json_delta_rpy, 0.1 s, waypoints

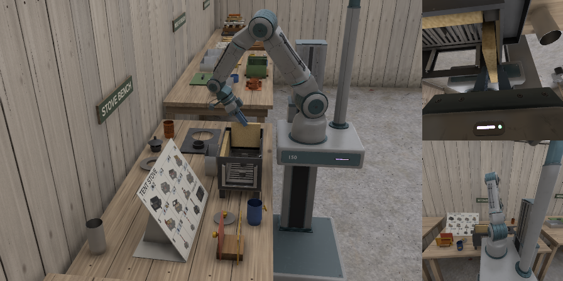R -17 -278 901, 0 58 -82, -100 0 0, 17. Base. Camera 1687 -197 1625, -89 -12 -43, -13 99 -2

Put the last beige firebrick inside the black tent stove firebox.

{"arm": {"position": {"x": -0.6, "y": 0.2, "z": -7.0}, "rotation": {"roll": -0.2, "pitch": 0.0, "yaw": -0.7}, "grip": 0.00}, "base": {"forward": -1.0, "left": 0.0, "turn_left": 0.0}}
